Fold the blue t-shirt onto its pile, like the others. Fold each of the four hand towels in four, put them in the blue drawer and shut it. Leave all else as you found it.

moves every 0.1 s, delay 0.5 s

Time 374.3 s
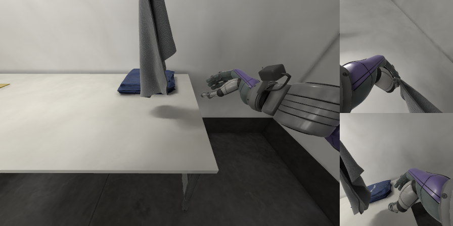C540 R530543333430550551547479586048t515515625i521578626m504578626r488579622e618536257 L484464364547558567467582453000t514456621i521443625m504443625r487447622e411503281 E500540

R484497505493506513500i500499500e484499520 L501501508
R484497504493506512500 L501501508
R490498502496504507500 L500501505
hold
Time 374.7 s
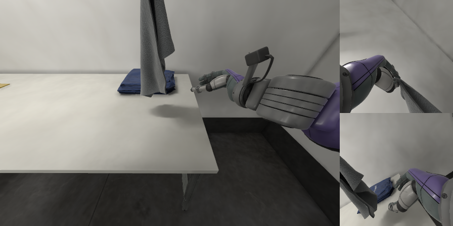C540 R523542335426542552557498582046t515516625i521578625m504577626r488578622e612537266 L485464368547558567467582453000t514456621i521443625m504443625r487447622e414503283 E500540

R500500500
R500501500500500500500
hold
R500500500
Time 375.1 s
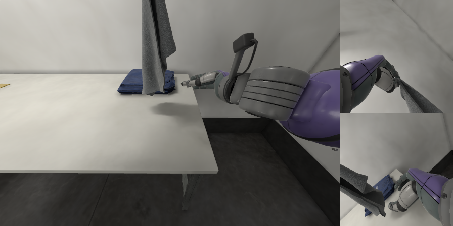C540 R517540337424534555562515577044t515517625i521576625m504576625r488577622e607537272 L485465371547558567467582453000t514456621i521443625m504443625r487447622e416504284 E500540

hold
L500499500
hold
hold
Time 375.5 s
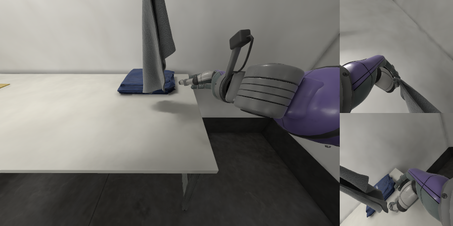C540 R516540338424533556563517576044t515517625i521576625m504576625r488577622e606538274 L485465372547558567467582453000t514456621i521443625m504443625r487447622e416504285 E500540

hold
hold
hold
hold
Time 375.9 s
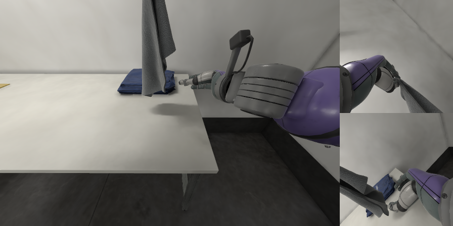C540 R516540338424533556563517576044t515517625i521576625m504576625r488577622e606538274 L485464372547558567467582453000t514456621i521443625m504443625r487447622e416504285 E500540

hold
hold
hold
hold
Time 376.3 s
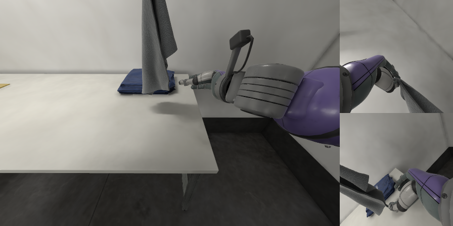C540 R516540338424533556563517576044t515517625i521576625m504576625r488577622e606538274 L485464372547558567467582453000t514456621i521443625m504443625r487447622e416504285 E500540

hold
hold
hold
hold
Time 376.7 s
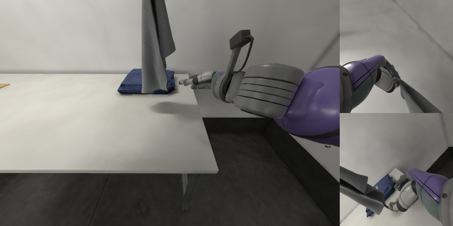C540 R516540338424533556563517576044t515517625i521576625m504576625r488577622e606538274 L485464372547558567467582453000t514456621i521443625m504443625r487447622e416504285 E500540

hold
hold
hold
hold
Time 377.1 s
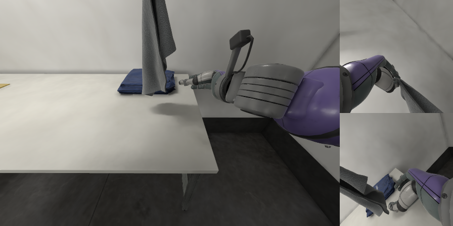C540 R516540338424533556563517576044t515517625i521576625m504576625r488577622e606538274 L485464372547558567467582453000t514456621i521443625m504443625r487447622e416504285 E500540

hold
hold
hold
hold
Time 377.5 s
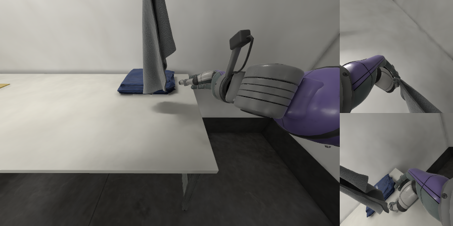C540 R516540338424533556563517576044t515517625i521576625m504576625r488577622e606538274 L485464372547558567467582453000t514456621i521443625m504443625r487447622e416504285 E500540

hold
hold
hold
hold
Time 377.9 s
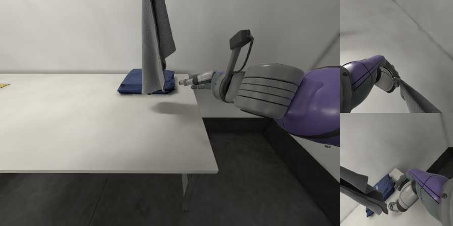C540 R516540338424533556563517576044t515517625i521576625m504576625r488577622e606538274 L485464372547558567467582453000t514456621i521443625m504443625r487447622e416504285 E500540

hold
hold
hold
hold
